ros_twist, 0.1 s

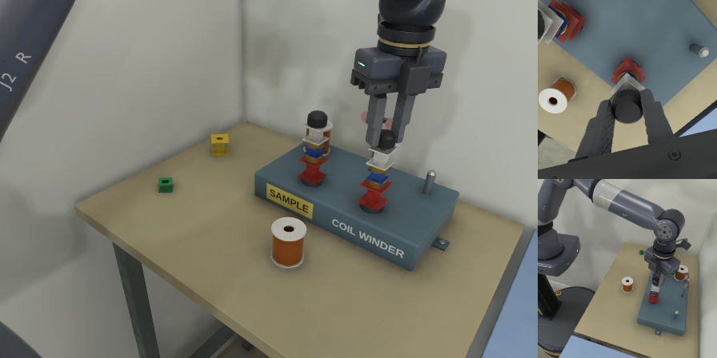R 634 -160 181, -1 1 -100, 80 -61 -1, 29. Camera 89 -316 451, 71 46 -54, 55 -83 2

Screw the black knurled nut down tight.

twist: {linear: {x: 0.000, y: 0.000, z: 0.000}, angular: {x: -0.04, y: 0.00, z: -2.07}}
gripper: {position: 0.026}
